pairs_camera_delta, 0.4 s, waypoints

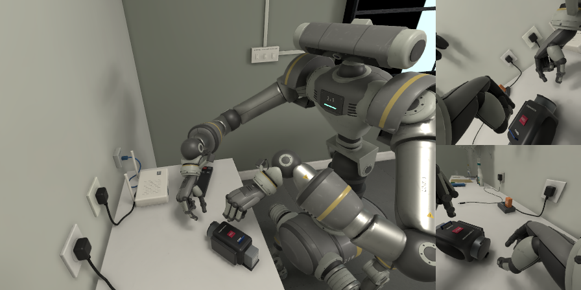R -55 205 722, 47 88 9, -64 41 -65, 14, tips 13 21 104, 13 58 105, 5 36 63, -9 34 55, -18 33 50. L 34 192 628, -27 89 37, 87 6 49, 0, tips 17 -37 68, 14 -41 105, 5 -37 63, -9 -34 56, -19 -33 50. Camera 1453, -4 -86 -51

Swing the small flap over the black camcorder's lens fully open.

R: position x=+5 y=+15 z=+3 rotation rx=-0.2 ry=+0.5 rz=-0.3 grip=-1 thumb thumb_x=+0 thumb_y=+0 thumb_z=+0 index index_x=+0 index_y=+0 index_z=+0 middle middle_x=+0 middle_y=+0 middle_z=-1 ring ring_x=+0 ring_y=+0 ring_z=+1 little little_x=+0 little_y=+0 little_z=+0 | L: position x=-7 y=+9 z=+10 rotation rx=+0.1 ry=-0.1 rz=+0.0 thumb thumb_x=+1 thumb_y=+0 thumb_z=+0 index index_x=+0 index_y=+0 index_z=+0 middle middle_x=+0 middle_y=+0 middle_z=+0 ring ring_x=+0 ring_y=+0 ring_z=+0 little little_x=+0 little_y=+0 little_z=+0
